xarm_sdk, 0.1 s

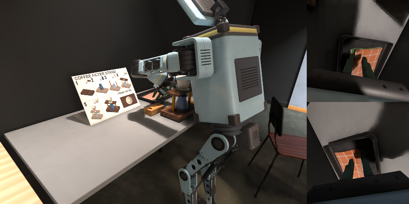R 572 -182 35, 49 12 -86, -85 -17 -50, 24. L 517 39 34, 49 11 -87, 85 18 50, 24. Base. Camera -535 931 531, 72 -60 -36, -63 -78 4
right.set_servo_cartesian([572.4, -182.3, 35.3, -149.8, 0.9, -78.3])
right.set_gripper_position(187)
left.set_servo_cartesian([517.4, 38.7, 33.8, 149.9, -0.2, 102.0])
left.set_gripper_position(187)
base.move(0.0, 0.0, 0.0)

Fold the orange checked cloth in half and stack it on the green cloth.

right.set_servo_cartesian([571.2, -182.1, 37.8, -149.8, 0.9, -78.3])
left.set_servo_cartesian([516.3, 38.5, 36.3, 149.9, -0.2, 102.1])
base.move(0.0, 0.1, 0.0)
